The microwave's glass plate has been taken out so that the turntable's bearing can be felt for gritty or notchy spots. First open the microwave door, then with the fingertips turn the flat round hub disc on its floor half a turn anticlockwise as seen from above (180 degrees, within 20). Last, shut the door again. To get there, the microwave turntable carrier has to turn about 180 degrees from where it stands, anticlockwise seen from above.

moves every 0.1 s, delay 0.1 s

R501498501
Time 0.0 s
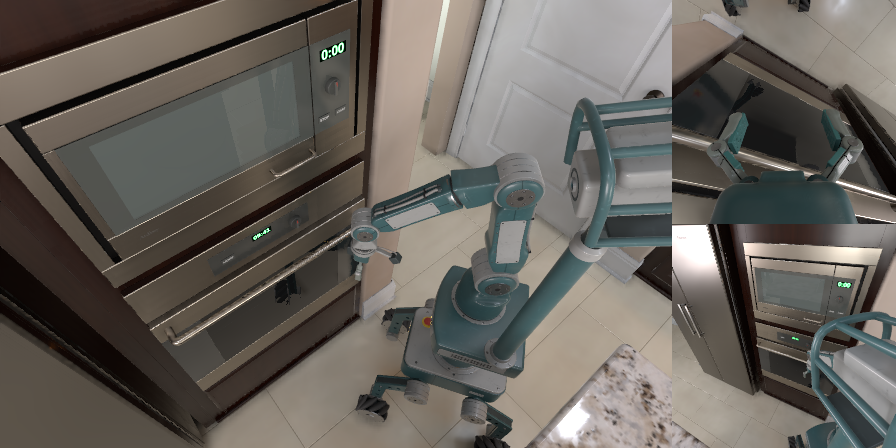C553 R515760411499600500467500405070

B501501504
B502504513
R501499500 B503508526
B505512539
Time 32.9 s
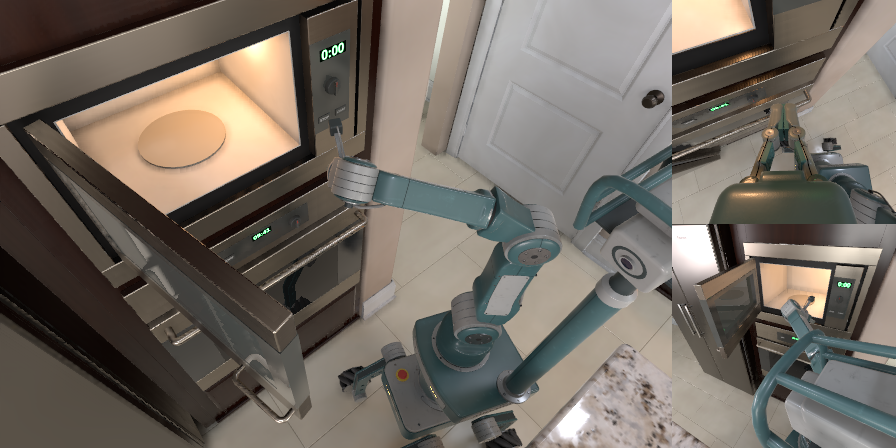C553 R498662410483562577595491529000

R503490439501484490500
R504490438501483490500
R505491437502482490500
R505492438503481491500
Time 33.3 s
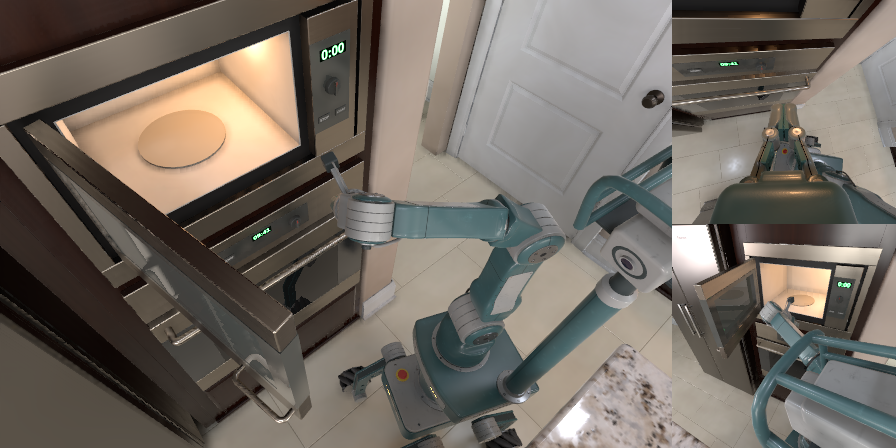C553 R500658384475564573584476549000

R506492438504480492500
R506493437505479492500
R506494438506479493500
R506495438508478494500
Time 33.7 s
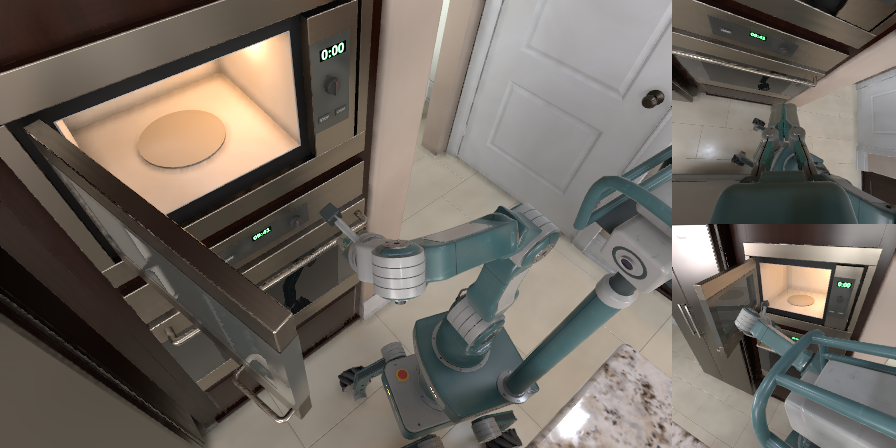C553 R502655357462563568562463569000

R505496438510478494500
R503497438512479494500
R501499438515480495500
R498502440518481495500
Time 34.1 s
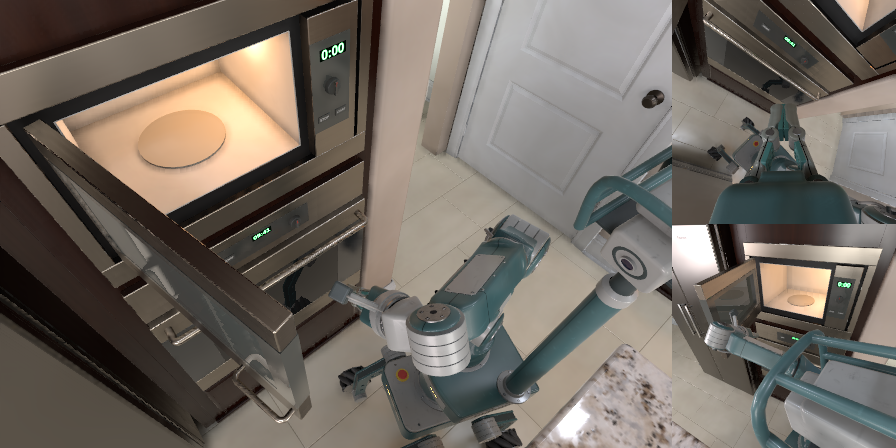C553 R504654330447557563535447578000

R494505443520483495500
R489507448522486495500
R486508451525489495500
R482510456527492496500
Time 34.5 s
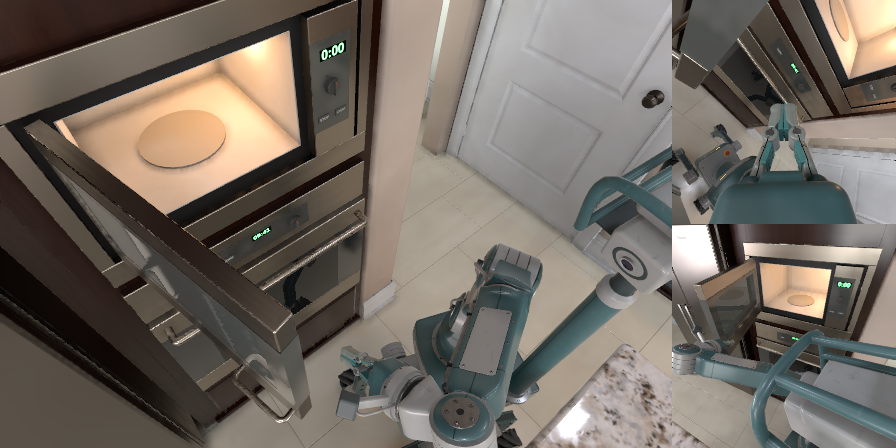C553 R502656305436544563512425565000

R479511462527494497500
R476512468527497497500
R474511474526499497500
R473510484523502498500
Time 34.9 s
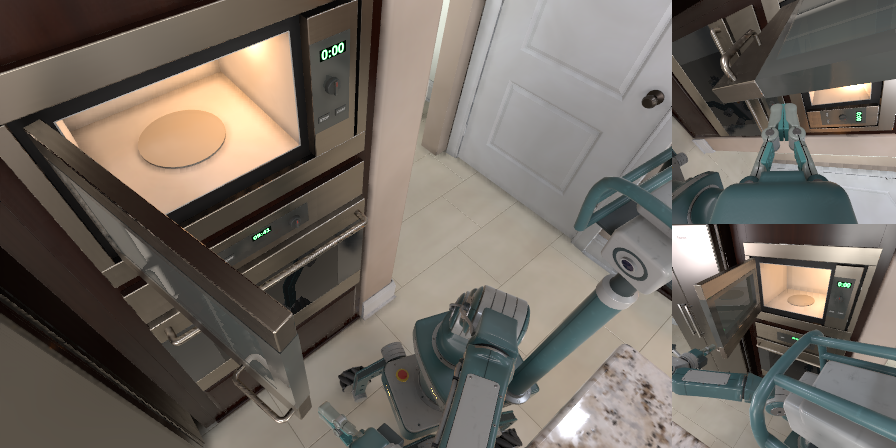C553 R493661288432521570502405531000

R474507495518505499500
R475505506512507499500
R478502516508509499500
R482499521504509500500
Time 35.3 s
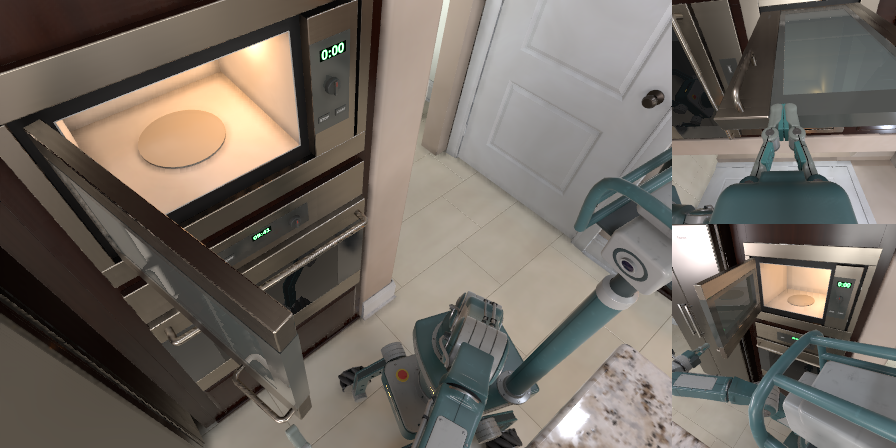C553 R481665284437503578500400503000

R486499521501508500500
R492498519500506501500
R498498517
R506498518
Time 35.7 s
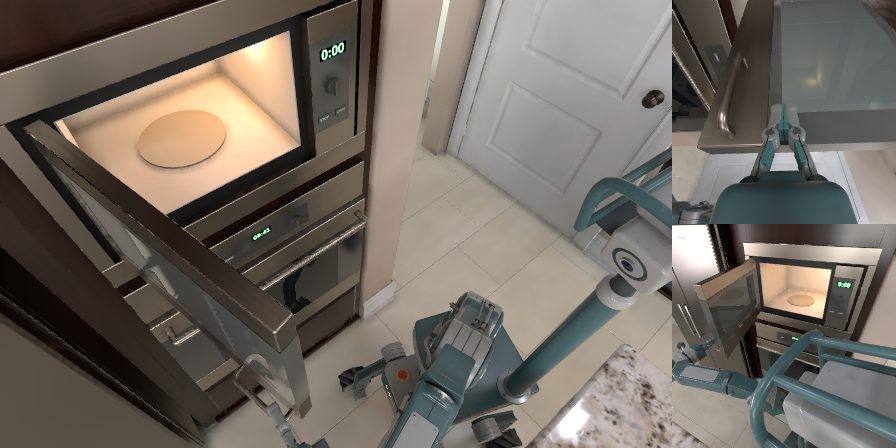C553 R475665292447500585500400500000

R513498521499499500500
R519498527499498500500
R524498534499497500500
R527498541500497500500
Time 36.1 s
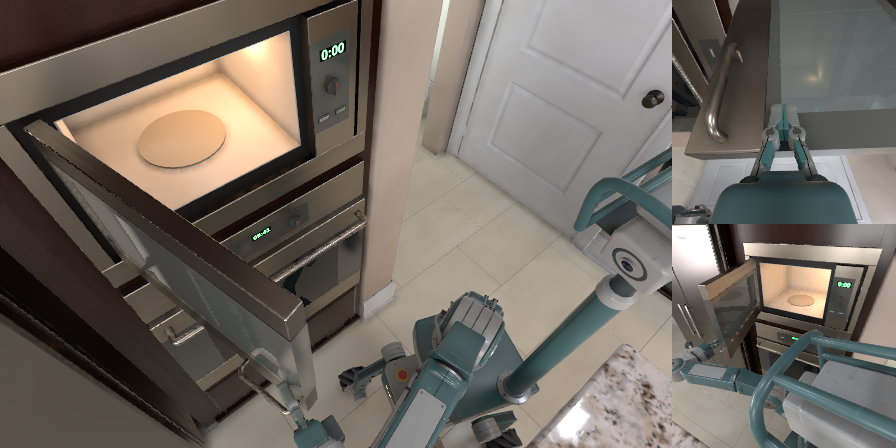C553 R479665300446500584500400500000

R527499545500498499500
R525499548
R524498550
R521498551
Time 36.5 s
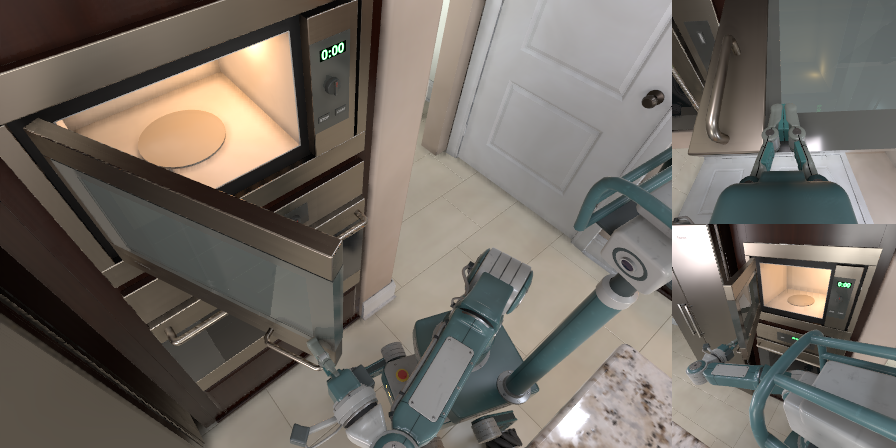C553 R490665318443499582500400499000

R519499551
R516499552
R514498553499501500500
R511498555
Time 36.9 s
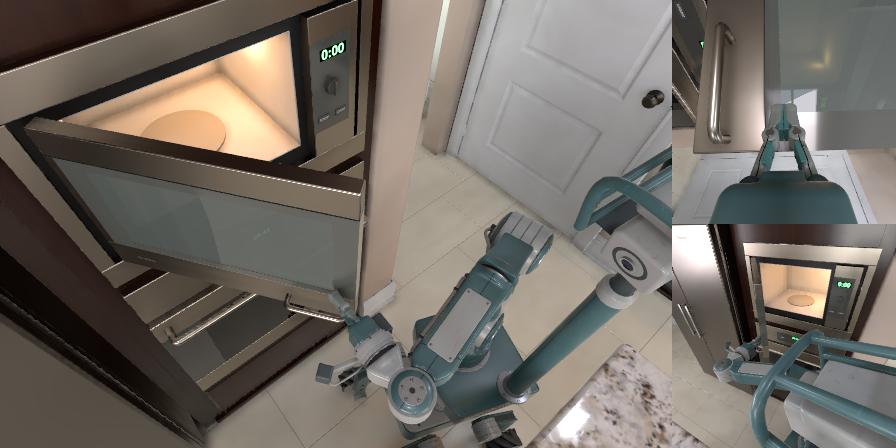C553 R498665340443499582500400499000

R509499554
R506499554
R503499555
R500499555
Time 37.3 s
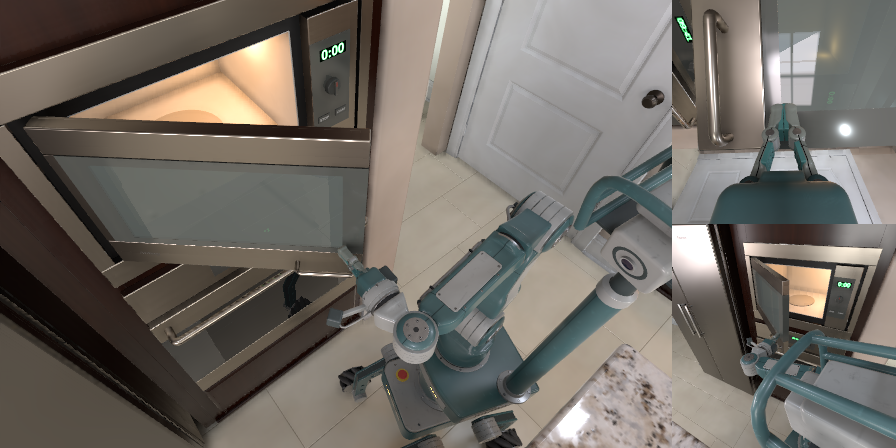C553 R502665363444500583500400500000

R498499554
R495499554
R492498554500501500500
R489499553
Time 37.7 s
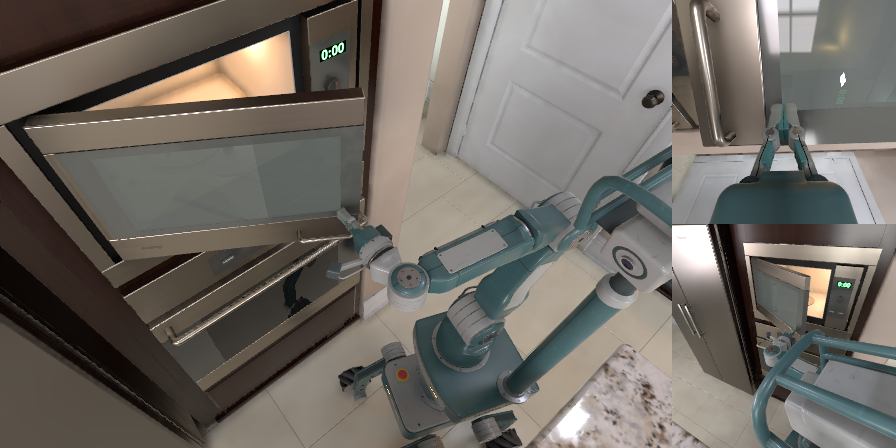C553 R501666387444500583500400500000

R487499553499500500500
R485499550499499500500
R484498547500498500500
R483499544500497499500
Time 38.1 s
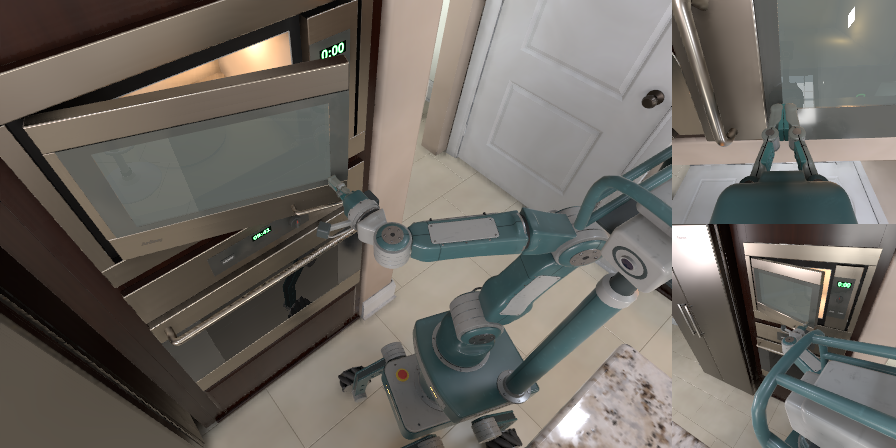C553 R496665409444500583501400500000

R482499541500496500500
R481499538500496500500
R482499534500496500500
R484499529500496500500
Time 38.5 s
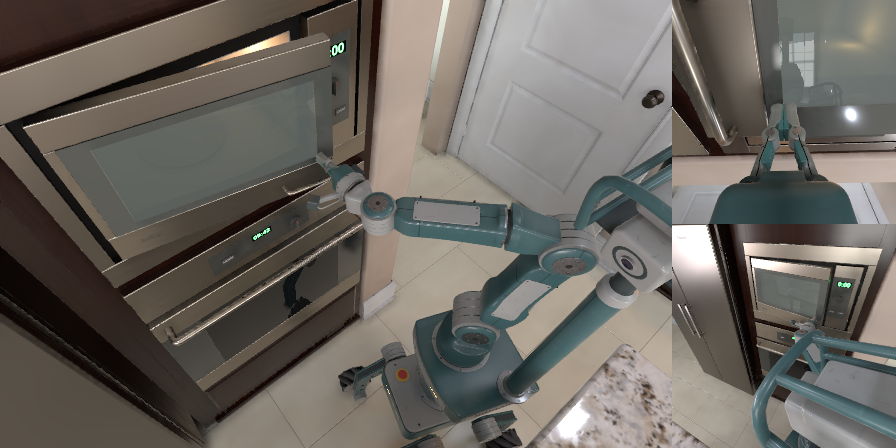C553 R489666426441500580500400500000

R485499525500496500500
R487499521500497500500
R489498517500498500500
R491499514500498500500
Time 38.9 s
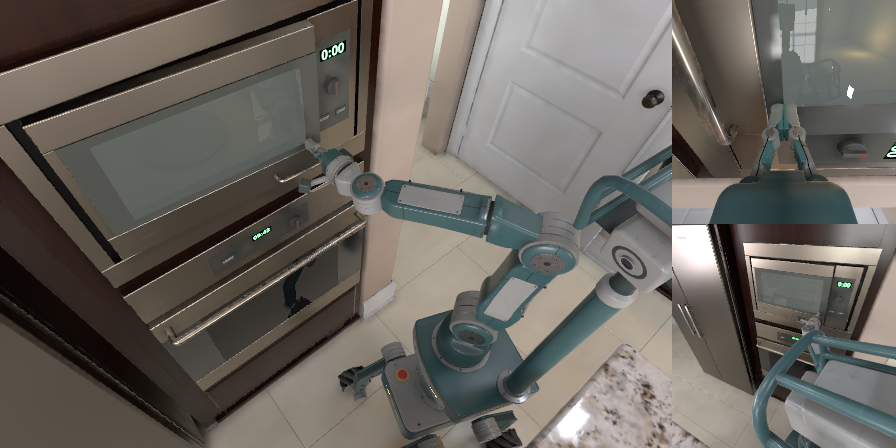C553 R483666437436500577500400500000

R492499512
R492499512
R491499512
R492499511500499500500
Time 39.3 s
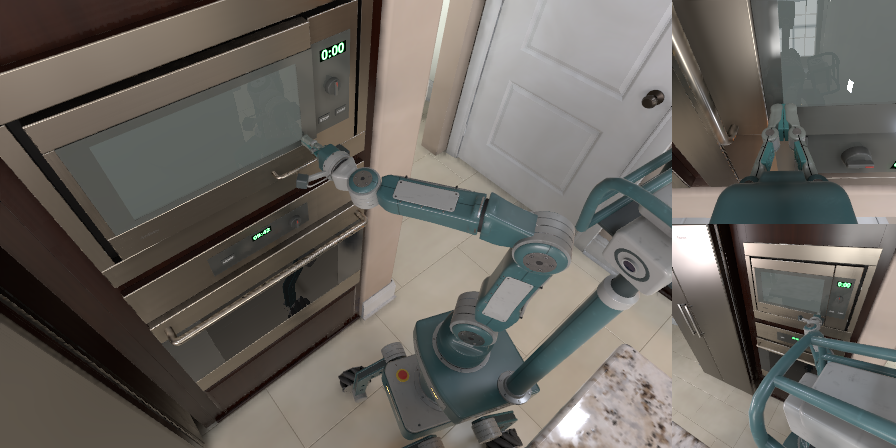C553 R481665439435500576500400500000

R494498510
R495498508
hold
hold
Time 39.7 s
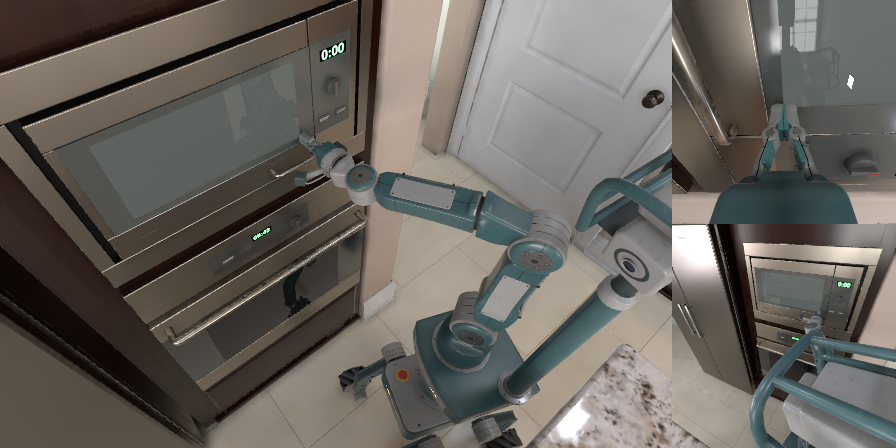C553 R480665441434500575500400500000

hold
R498499503500500500504
R501499500500500500519
R505499494500501500500
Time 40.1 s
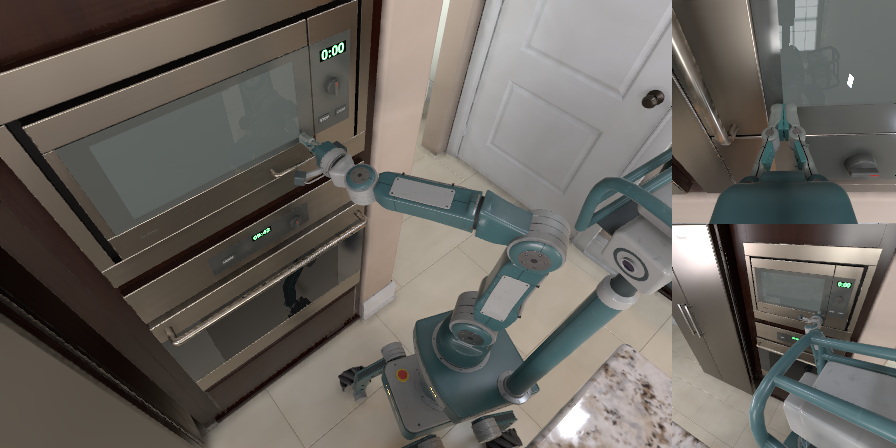C553 R480666441434500575500400500001

R510498487500502500540
R514498479500502500524
R517498476500503500533
R518498476500504500500
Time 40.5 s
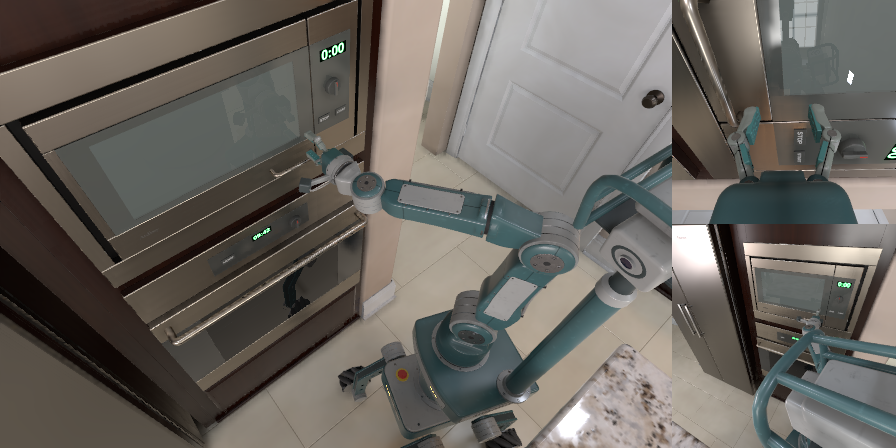C553 R484665435436500577500400500049

R517499476500504500500
R515499478500504500500
R513499482500503500500
R510498487500503500500
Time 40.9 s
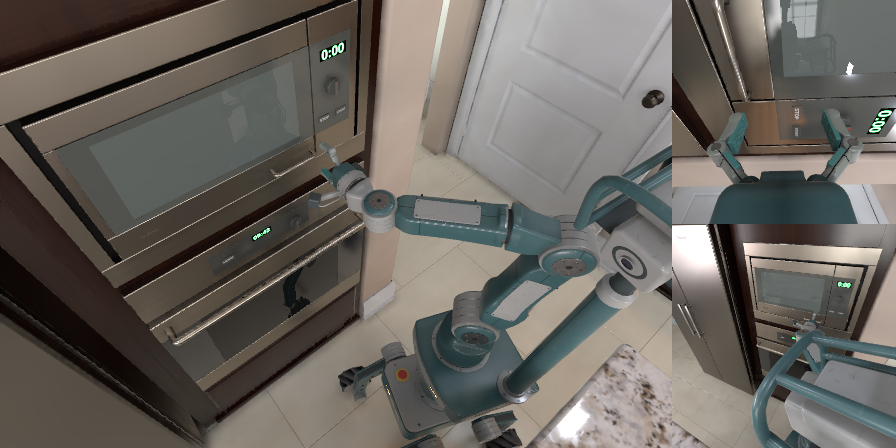C553 R491665425441500581500400500070

R506499492
R502499497
R501499500
hold
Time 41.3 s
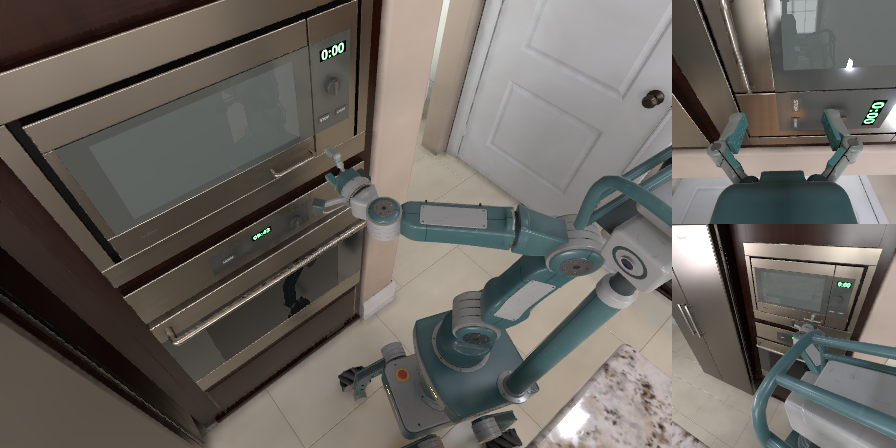C553 R493665421443500582500400500070

hold
hold
hold
hold
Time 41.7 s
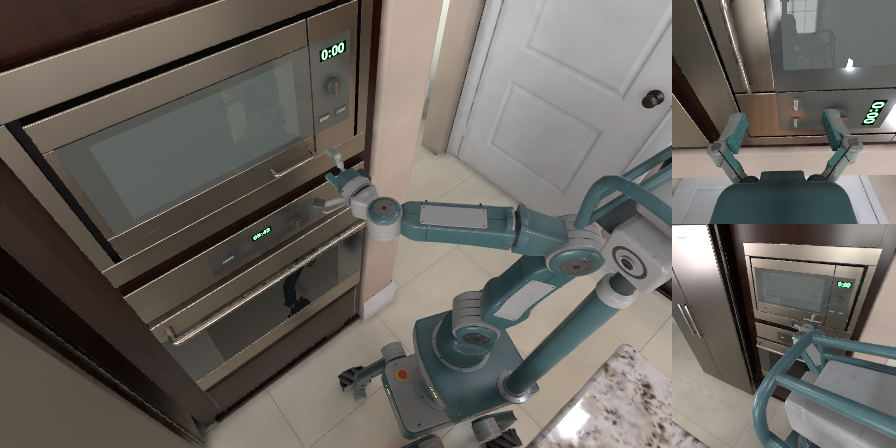C553 R493665421443500582500400500070

hold
hold
hold
hold
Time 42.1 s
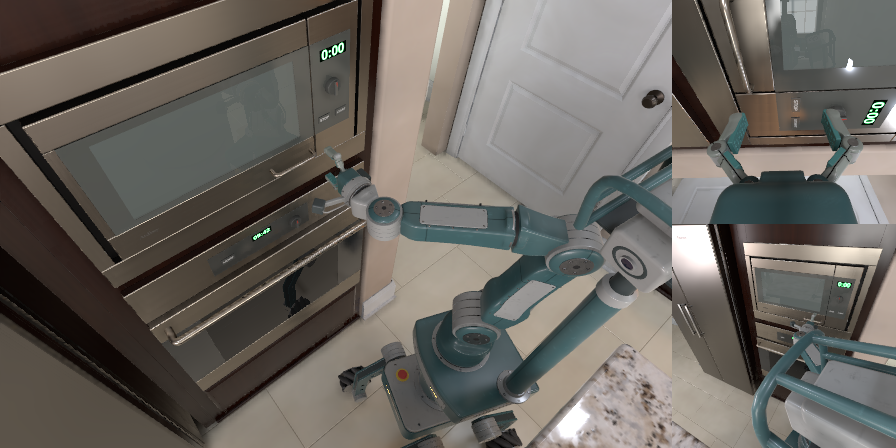C553 R493665421443500582500400500070

done
